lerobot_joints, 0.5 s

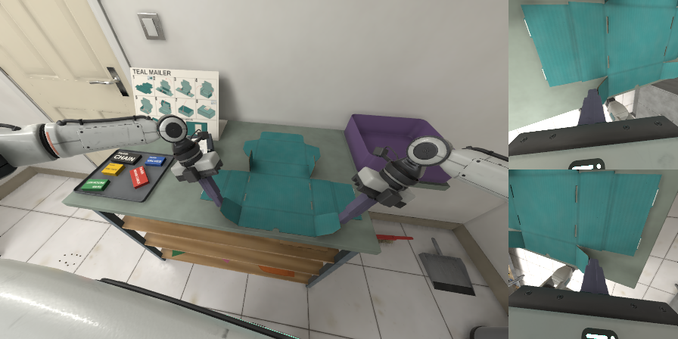R joints 78 48 -89 92 105 -78 35, 443 -180 46, -20 34 -92, 5 -93 -36, 0. L joints 81 59 -94 106 104 -70 48, 406 198 47, -12 -37 -92, 13 -92 36, 0. Torso joints 385. Base. Head 14 47. Camera 146 19 514, 66 16 -73, 24 -97 0
{"right_j1.pos": 78.2, "right_j2.pos": 48.4, "right_j3.pos": -88.9, "right_j4.pos": 91.8, "right_j5.pos": 104.9, "right_j6.pos": -77.9, "right_j7.pos": 34.8, "right_grip.pos": 0, "left_j1.pos": 80.7, "left_j2.pos": 59.1, "left_j3.pos": -93.7, "left_j4.pos": 105.5, "left_j5.pos": 103.7, "left_j6.pos": -69.7, "left_j7.pos": 47.7, "left_grip.pos": 0, "t1.pos": 385.2, "forward.pos": 0.0, "left.pos": 0.0, "turn_left.pos": 0.0, "pan.pos": 14.0, "tilt.pos": 47.0}

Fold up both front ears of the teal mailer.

{"right_j1.pos": 78.9, "right_j2.pos": 45.5, "right_j3.pos": -89.4, "right_j4.pos": 105.1, "right_j5.pos": 92.8, "right_j6.pos": -69.2, "right_j7.pos": 51.5, "right_grip.pos": 0, "left_j1.pos": 81.7, "left_j2.pos": 52.6, "left_j3.pos": -94.1, "left_j4.pos": 115.3, "left_j5.pos": 88.6, "left_j6.pos": -63.7, "left_j7.pos": 66.8, "left_grip.pos": 0, "t1.pos": 385.0, "forward.pos": 0.0, "left.pos": 0.0, "turn_left.pos": 0.0, "pan.pos": 14.0, "tilt.pos": 47.0}
